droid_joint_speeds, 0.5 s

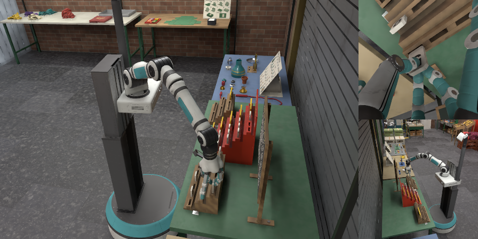R joints 49 58 64 5 54 -47, 538 -521 185, 11 -1 -99, 99 -8 11, 6, tips 0 -10 146, 103 -33 138, 6 9 146, -7 9 146, -102 -33 138. Torso joints 796. Base. Camera 569 -1501 1144, -15 83 -54, 99 15 -5

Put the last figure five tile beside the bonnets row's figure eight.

[-0.20, -0.32, 0.38, 0.01, -0.09, 0.19, 1.00, 0.000, 0.000, 0.000, -0.015, 0.004, 0.009, 0.000, 0.000, 0.000, 0.000, 0.000, 0.000, 0.015, 0.004, 0.008, 0.000, 0.000, 0.000, 0.000]
